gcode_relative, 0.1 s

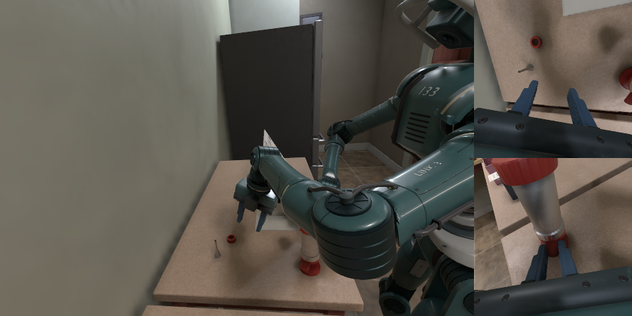R 342 142 44, 8 85 -52, 99 -10 0, 19. L 510 213 144, 29 0 -96, -96 3 -29, 50. Base. Camera 276 705 555, 43 -83 -36, -90 -42 -10

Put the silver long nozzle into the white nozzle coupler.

T1 G91 G1 X0.0 Y0.0 Z0.0 A0.0 B0.0 C0.0 S0.3
T2 G91 G1 X14.4 Y2.5 Z-5.5 A-4.1 B-1.1 C10.9 S46.4
